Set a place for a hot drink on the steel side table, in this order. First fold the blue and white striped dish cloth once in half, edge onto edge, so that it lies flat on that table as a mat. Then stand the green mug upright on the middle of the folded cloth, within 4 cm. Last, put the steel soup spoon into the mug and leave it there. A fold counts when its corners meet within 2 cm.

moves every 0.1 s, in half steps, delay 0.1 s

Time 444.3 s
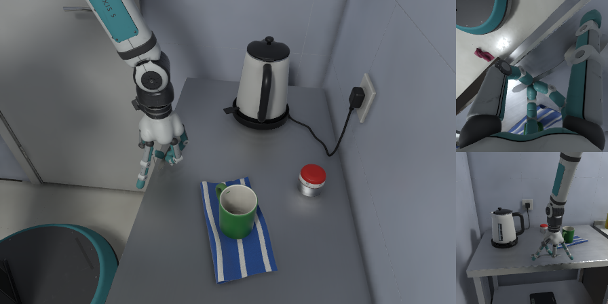C545 R468643388500600500599500483007t500488632i602467639m507509632r493509632l403469642e422489381

R529482492
R526482493
R519484495
R512490496
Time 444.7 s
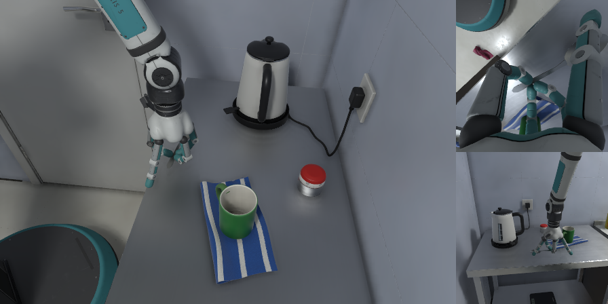C545 R475639386500600500599500483007t500488632i602467639m507509632r493509632l403469642e422489380

hold
hold
hold
R501480496496496500500
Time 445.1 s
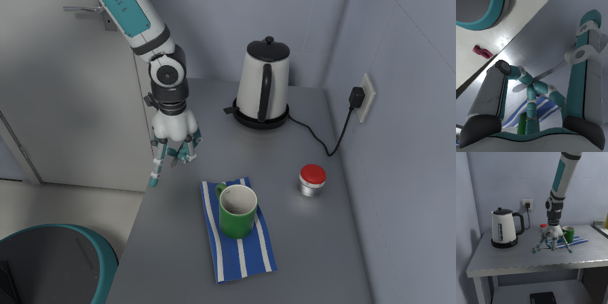C545 R476639386500600500599500483007t500488632i602467639m507509632r493509632l403469642e422489379

R507460492491492501500
R511442487487490501500
R515430484482486502500
R521424480480484501500
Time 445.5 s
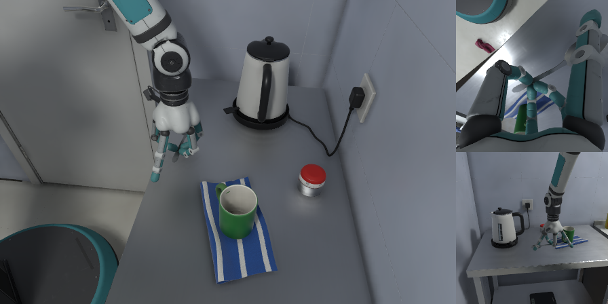C545 R478629383500600492599499490007t500488632i602467639m507509632r493509632l403469642e419483381

R523424474478484502500
R523428468474482501500
R526430465469480497500
R530432462467480496500
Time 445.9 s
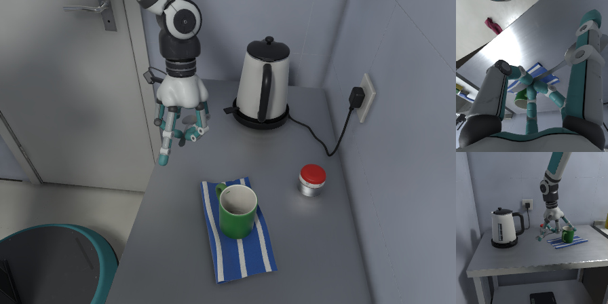C545 R483613377502597474600499503007t500488632i602467639m507509632r493509632l403469642e414476382

R531434458468480494500m498497497r500499500
R532440455466478493500
R534442451465478495500
R536452450466478493500
